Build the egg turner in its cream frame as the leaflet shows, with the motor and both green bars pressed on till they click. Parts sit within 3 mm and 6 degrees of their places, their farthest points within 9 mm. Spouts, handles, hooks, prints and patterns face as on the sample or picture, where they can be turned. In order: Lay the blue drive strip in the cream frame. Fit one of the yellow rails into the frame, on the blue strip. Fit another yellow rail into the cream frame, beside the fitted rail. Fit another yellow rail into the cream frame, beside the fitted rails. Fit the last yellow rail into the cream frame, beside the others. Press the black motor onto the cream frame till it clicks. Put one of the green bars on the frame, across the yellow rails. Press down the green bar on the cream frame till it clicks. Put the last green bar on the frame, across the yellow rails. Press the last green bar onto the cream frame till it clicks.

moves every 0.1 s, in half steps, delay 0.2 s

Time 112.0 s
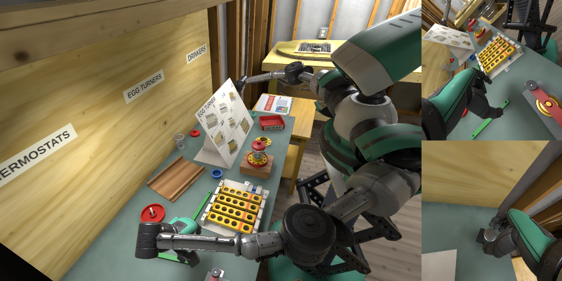C537 R511672580482598488442500582047t515516624i521578626m504578625r488578622l473580609e599600518 L468656330500600499450499413046t515495624i515412625m506456574r490460566l478461559e534602305

hold
Rt500505500i500495500m500495500r500495500l500495500
hold
Rt500505500i500494500m500495500r500495500l500495500
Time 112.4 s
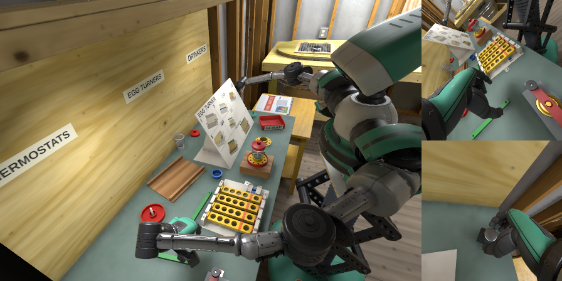C537 R511673580482598488442500582047t515516624i521578626m504578625r488578622l473580609e598601518 L468656330500600499450499413046t515495624i515412625m506456574r490460566l478461559e534602305

Rt500504500i500494500m500495500r500495500l500495500
Rt500504500i500494500m500495500r500495500l500495500
Rt500504500i500494500m500495500r500495500l500495500
Rt500499500i500499500m500495500r500495500l500495500
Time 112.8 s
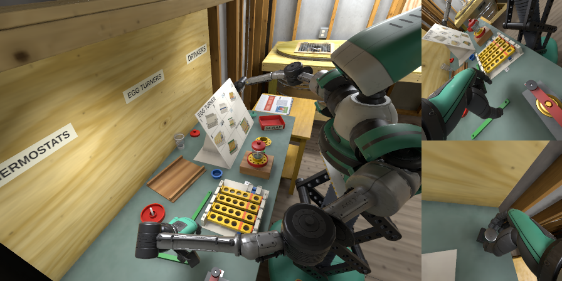C537 R511673580482598488442500582035t515522624i521571626m504571625r488572622l472574609e598601518 L468656330500600499450499413046t515495624i515412625m506456574r490460566l478461559e534602305

Rt500501500i500498500m499500500r500494500l500495500
Rt500506499i500496499r500495500l500495500
Rt501512498i500494499m500500499
Ri500494498m501498499
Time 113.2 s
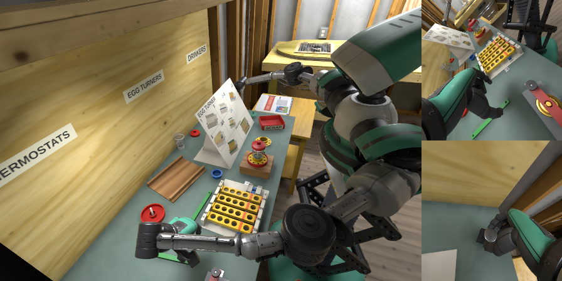C537 R511673580482598488442500582032t515521625i521568626m504567626r488565622l472568609e598601518 L468656330500600499450499413046t515495624i515412625m506456574r490460566l478461559e534602305

Rt501511498i500493498m501496499r500498500l500498500
Ri499492498
hold
Rt501512497
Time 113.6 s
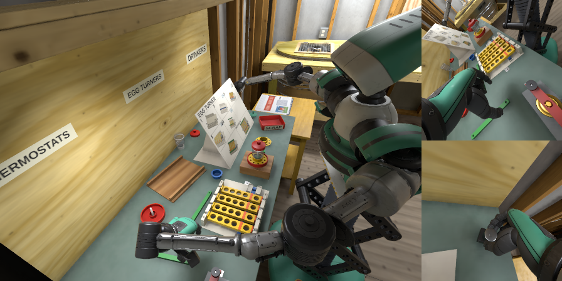C537 R511673580482598488442500582029t515524624i521568626m504568625r488562622l472564609e598601518 L468656330500600499450499413046t515495624i515412625m506456574r490460566l478461559e534602305

Ri500492498
R500494500500502500500
R502486501499504497500
R502468505496510494500t502512498
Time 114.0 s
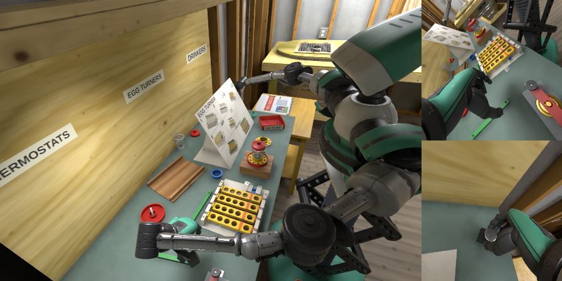C537 R511673580482598488442500582029t515524624i521568626m504568625r488561622l472563609e598601518 L468656330500600499450499413046t515495624i515412625m506456574r490460566l478461559e534602305

R504448511491518491500
R509428513485528486500
R519418511481534484500
R533416496483532485500
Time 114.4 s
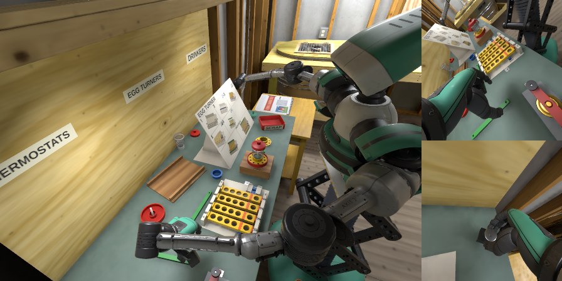C537 R511667581485598486448504586029t515524624i521568626m504568625r488561622l472563609e597598518 L468656330500600499450499413046t515495624i515412625m506456574r490460566l478461559e534602305

R549420481485524489500
R565426465490516493500
R574432451495508497500
R578436444496504498500
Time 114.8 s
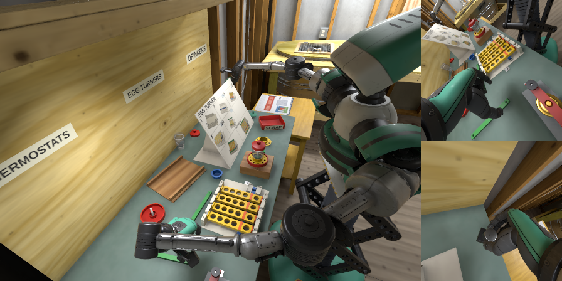C537 R518651581490597477469519593029t515524625i521568626m504568625r488561622l472563609e599592518 L468656330500600499450499413046t515495624i515412625m506456574r490460566l478461559e534602305

R577436441496504498500
R576436439
R572438437496502498500
R558448430
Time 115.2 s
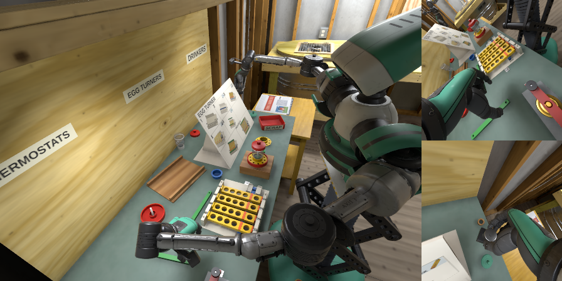C537 R533637570490596475474522594029t516524625i521568626m504568625r488561622l472563609e621593520 L468656330500600499450499413046t515495624i515412625m506456574r490460566l478461559e534602305

R540458420496500498500e544522487
R518470407e528516493
R499480395e513510495
R486490389496498500500e503504499
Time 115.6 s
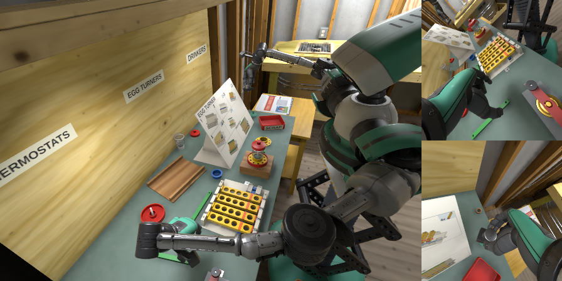C537 R545626556490596474476523594029t516524625i521568626m504568625r488561622l472563609e634598518 L468656330500600499450499413046t515495624i515412625m506456574r490460566l478461559e534602305

R480492384
R480494384
R480492384497498501500
R481492382496496500500
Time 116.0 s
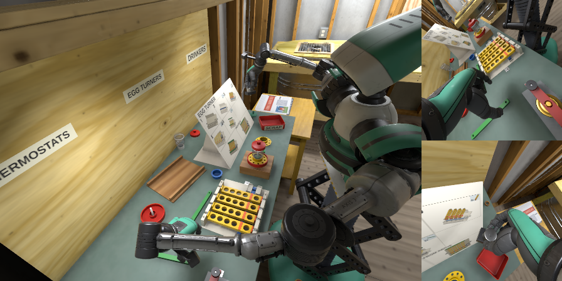C537 R544623534490596473476524594029t516524625i521568626m504568625r488561622l472563609e636599518 L468656330500600499450499413046t515495624i515412625m506456574r490460566l478461559e534602305

R480492384
R480494384
R482494385496498500500
R483494386
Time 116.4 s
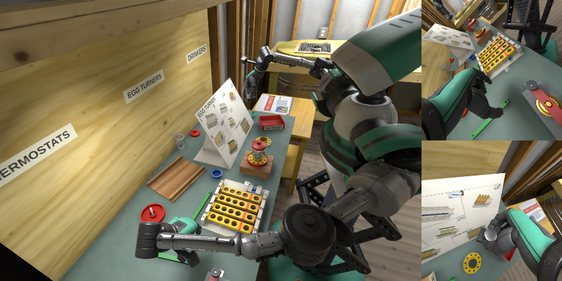C537 R540621510489595472475525594029t516524625i521568626m504568625r488561622l472563609e631596519 L468656330500600499450499413046t515495624i515412625m506456574r490460566l478461559e534602305

R486494394497500501500
R493496430
hold
R501500498
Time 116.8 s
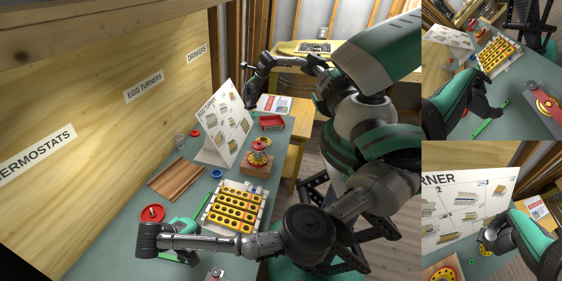C537 R536620487489595470475526593029t516524625i521568626m504568625r488561622l472563609e618590520 L468656330500600499450499413046t515495624i515412625m506456574r490460566l478461559e534602305

hold
hold
hold
R498498453500502500500e469478496
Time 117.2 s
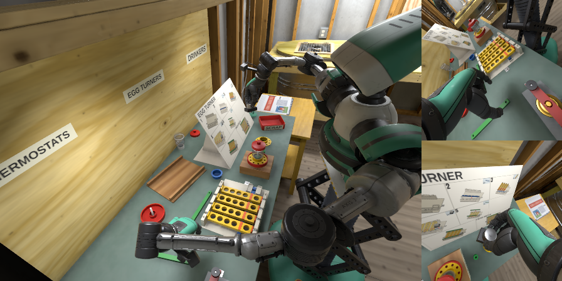C537 R536620483489595470475527593029t516524625i521568626m504568625r488561622l472563609e616590520 L468656330500600499450499413046t515495624i515412625m506456574r490460566l478461559e534602305

R495496407500504500500e432460490
R495496385500506500500e410452484
R495500385501506498500e402452473
R495496385500506500500
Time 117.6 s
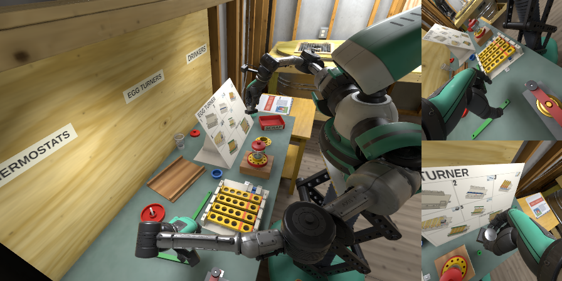C537 R535620474488595470476527593029t516524625i521568626m504568625r488561622l472563609e610585520 L468656330500600499450499413046t515495624i515412625m506456574r490460566l478461559e534601305

R497498386500506500500
R498498384498506499500e397450438
R498498384498506499500e407438425
R497496386500506500500e416438416
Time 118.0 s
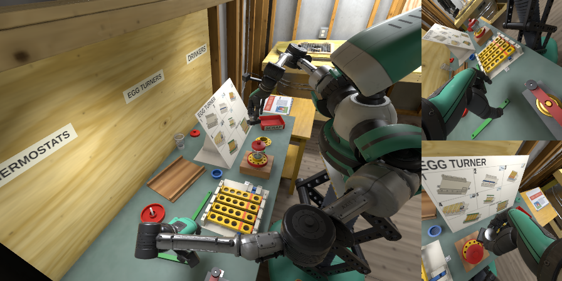C537 R534620450487595471480526595029t516524625i521568626m504568625r488561622l472563609e589576512 L468656330500600499450499413046t515495624i515412625m506456574r490460566l478461559e534602305

R497498386500506500500e426440405
R496508392500510500500e436444397
R494520400504516502500e440460394
R493540417509528504500
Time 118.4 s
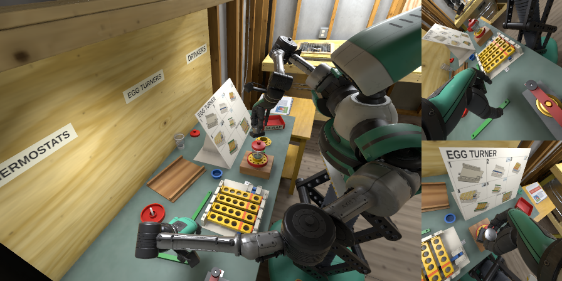C537 R534620426486595472485526595029t516524625i521568626m504568625r488561622l472563609e570563495 L468656330500600499450499413046t515495624i515412625m506456574r490460566l478461559e534602305

R492564432514538504500
R489584448519548502500
R488598459521554501500
R489604468522554500500
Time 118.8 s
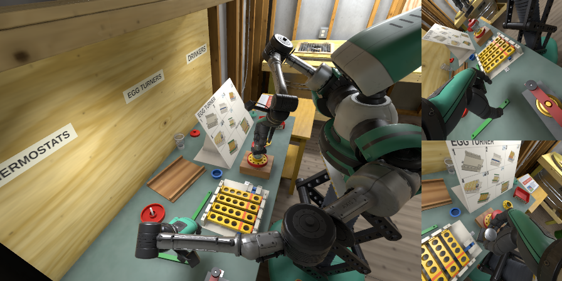C537 R532628409480596482503519598029t516524625i521568626m504568625r488561622l472563609e557559471 L468656330500600499450499413046t515495624i515412625m506456574r490460566l478461559e534602305

R490602471519548498500e458590420
R492594479514536498500e467604449
R495582487509522500500e476606475
R498560495504510500500e487582494
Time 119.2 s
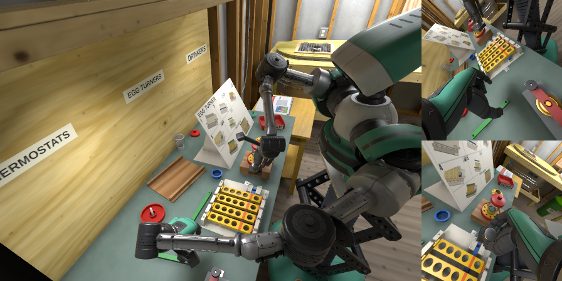C537 R529649402478597505540504592029t516524625i521568626m504568625r488561622l472563609e547572449 L468656330500600499450499413046t515495624i515412625m506456574r490460566l478461559e534602305

R501540498500504500500e494558504
R500518500e498528508
hold
hold
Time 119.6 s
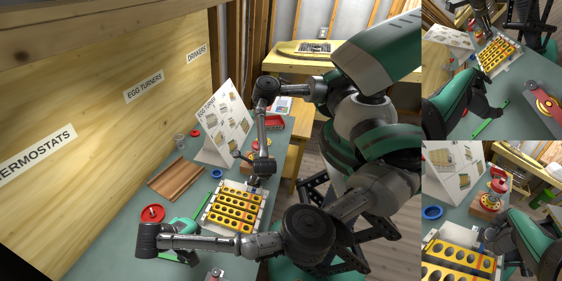C537 R529663400480597512550499587029t516524625i521568626m504568625r488561622l472563609e543590446 L468656330500600499450499413046t515495624i515412625m506456574r490460566l478461559e534602305

hold
hold
hold
hold
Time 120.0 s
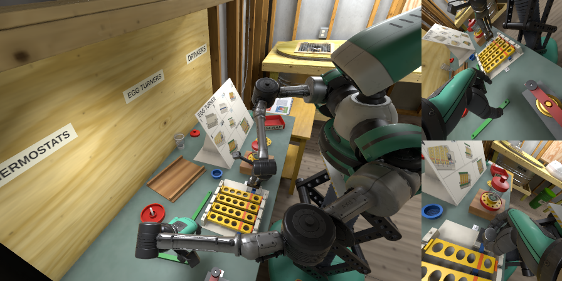C537 R529664400480597512550500587029t516524625i521568626m504568625r488561622l472563609e543591447 L468656330500600499450499413046t515495624i515412625m506456574r490460566l478461559e534602305

R503500499
R503502499499500502500e499514502
R504506497498502504500e499524506
R504508497496502503500e500524509
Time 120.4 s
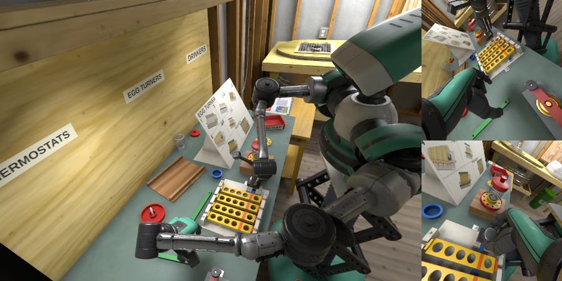C537 R529664400480597512550500587029t516524625i521568626m504568625r488561622l472563609e543591447 L468656330500600499450499413046t515495624i515412625m506456574r490460566l478461559e534602305

R504510497496502503500e500522509
R501510498e500522504
R503512499e501522503
R500510500e501520503
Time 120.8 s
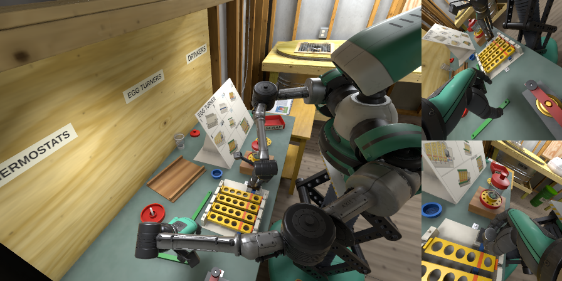C537 R529666400478597510551502586029t516524625i521568626m504568625r488561622l472563609e543596448 L468656330500600499450499413046t515495624i515412625m506456574r490460566l478461559e534602305

R500510500e501522503
R500510500e502522505
R500510500e503522504
R500510500e504520502
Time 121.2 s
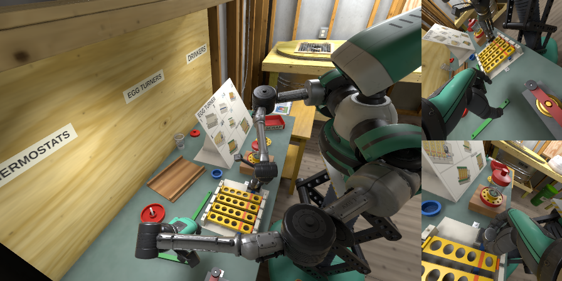C537 R529668399478597510551503586029t516524625i521568626m504568625r488561622l472563609e544600449 L468656330500600499450499413046t515495624i515412625m506456574r490460566l478461559e534602305

R502508501e503518504
R500504500e502514501
hold
hold
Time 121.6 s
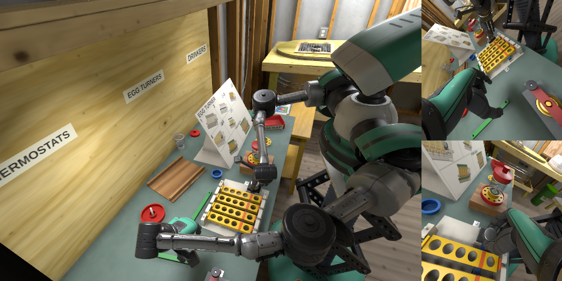C537 R529670400478597510551503586029t516524625i521568626m504568625r488561622l472563609e544604449 L468656330500600499450499413046t515495624i515412625m506456574r490460566l478461559e534602305

hold
R502508501t502515496i499490498m499496499
R502514501t503523493i499486496m500494498
Rt503525492i499485496
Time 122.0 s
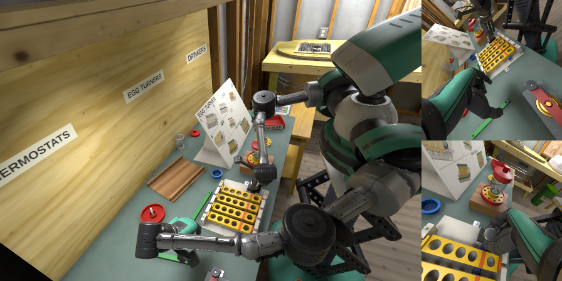C537 R529671400478597510551502586029t516524625i521568626m504568625r488561622l472563609e544605449 L468656330500600499450499413046t515495624i515412625m506456574r490460566l478461559e534602305

R500512500
Rt501524493m500494499
hold
R500512500t501526492i499483495m500493498
